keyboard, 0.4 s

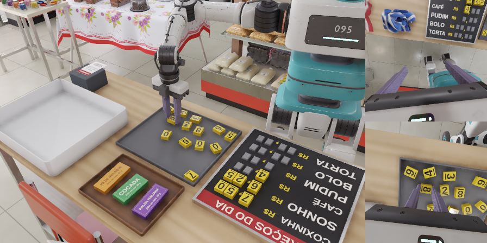R -68 700 926, 0 100 0, 80 0 -60, 35. L 576 415 748, 0 100 0, -93 0 36, 128. Base. Camera 1573, -3 61 79, 100 5 0

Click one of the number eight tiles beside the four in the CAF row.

R> d4 r24 s5 e1 x10
